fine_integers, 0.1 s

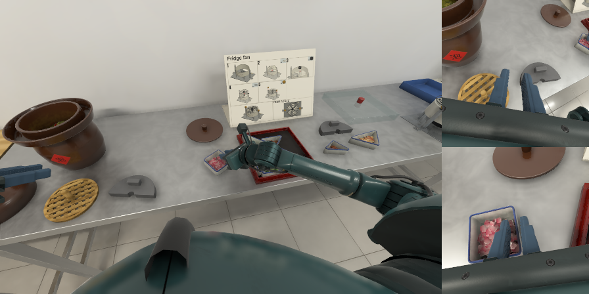R 511 -123 34, 67 38 -64, 49 -87 -1, 16. L 422 338 189, 65 -45 -62, -57 -82 0, 21. Base. Camera 108 -17 509, 68 -15 -72, -22 -98 0
51124,-12296,3413,-25709,-6756,-12049,1642,42157,33838,18936,24939,-7882,12124,2051,0,0,0

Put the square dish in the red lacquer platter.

51277,-12210,2892,-25706,-6744,-12072,1642,42162,33844,18935,24935,-7881,12126,2051,1,21,0
